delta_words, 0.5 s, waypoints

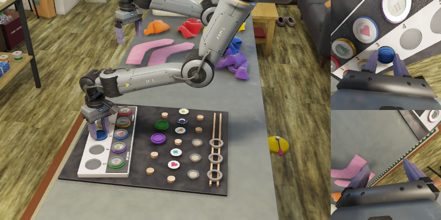R -157 622 1484, 0 100 0, -69 0 -73, 94. L -245 817 1078, 0 100 0, -71 0 -70, 43. Base. Camera 859, 0 56 83, 100 1 0

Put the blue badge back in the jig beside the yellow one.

L down 6 open 15 B500500500
